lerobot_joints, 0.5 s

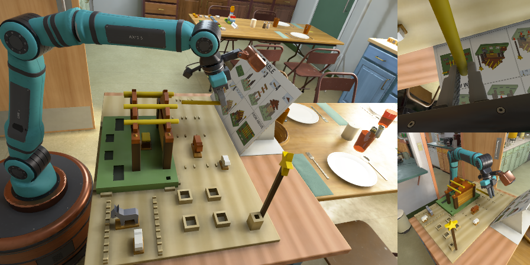R joints 4 10 75 7 71 -18, 847 -32 1097, 40 9 -91, -22 98 0, 13. Base. Camera 735 -804 1530, 5 80 -60, 99 4 14
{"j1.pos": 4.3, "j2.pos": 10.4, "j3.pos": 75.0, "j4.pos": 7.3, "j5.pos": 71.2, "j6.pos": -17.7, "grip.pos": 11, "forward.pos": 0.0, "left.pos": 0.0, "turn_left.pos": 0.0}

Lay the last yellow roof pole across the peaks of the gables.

{"j1.pos": 9.7, "j2.pos": 3.1, "j3.pos": 72.6, "j4.pos": 9.8, "j5.pos": 82.4, "j6.pos": -23.3, "grip.pos": 0, "forward.pos": 0.0, "left.pos": 0.1, "turn_left.pos": 0.0}
